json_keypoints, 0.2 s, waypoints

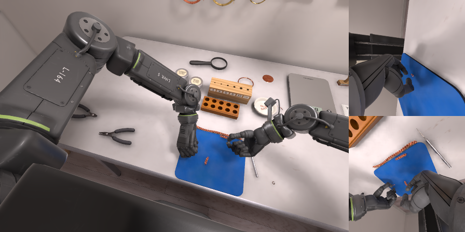R 375 -73 837, -30 94 -14, -12 -18 -98, 2, tips 14 29 90, 15 50 92, 6 37 62, -9 34 55, -19 34 49. L 348 19 758, -13 -56 -82, 96 -28 4, 4, tips 15 -27 91, 15 -51 92, 5 -37 63, -8 -34 56, -18 -33 50. Camera 121 19 1324, 52 15 -84, 28 -96 0
{"right": {"points": [411.8, -185.7, 853.5, 376.6, -70.6, 847.7, 374.0, -74.7, 825.9], "thumb": [14.2, 28.7, 90.4], "index": [15.1, 50.4, 92.0], "middle": [5.5, 36.8, 61.9], "ring": [-8.5, 34.0, 55.0], "little": [-18.5, 33.8, 48.9]}, "left": {"points": [363.7, 86.6, 855.7, 359.4, 15.6, 758.3, 336.5, 22.2, 757.4], "thumb": [14.7, -27.4, 90.6], "index": [15.0, -51.1, 91.5], "middle": [5.4, -36.5, 62.6], "ring": [-8.1, -33.8, 55.7], "little": [-18.1, -32.9, 50.3]}}

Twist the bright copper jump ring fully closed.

{"right": {"points": [411.8, -185.8, 853.5, 376.6, -70.7, 847.7, 374.0, -74.7, 825.9], "thumb": [13.8, 27.9, 90.4], "index": [14.8, 50.1, 92.0], "middle": [5.5, 36.8, 62.0], "ring": [-8.6, 34.0, 55.0], "little": [-18.2, 33.9, 48.2]}, "left": {"points": [363.8, 88.9, 852.1, 359.2, 18.0, 754.7, 336.8, 24.5, 753.9], "thumb": [14.8, -27.5, 90.6], "index": [14.8, -51.3, 91.6], "ring": [-7.7, -33.9, 55.2], "little": [-18.0, -32.9, 50.4]}}
